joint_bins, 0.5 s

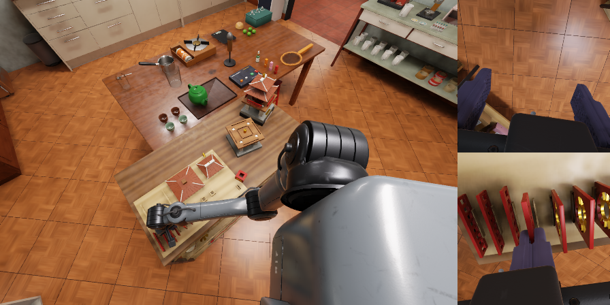R joints 4 -1 -15 82 -2 -86 57, 440 -139 897, 0 0 -100, -65 -76 0, 4. L joints -1 -4 43 111 -7 -107 -36, 320 480 1028, 0 0 -100, 0 -100 0, 94. Torso joints 656. Base. Head -80 60. Camera 172 -65 1772, 9 -49 -87, -98 -18 0

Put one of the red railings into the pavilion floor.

103 142 148 175 142 111 137 0 128 128 128 128 128 128 128 255 128 128 128 128 128 128
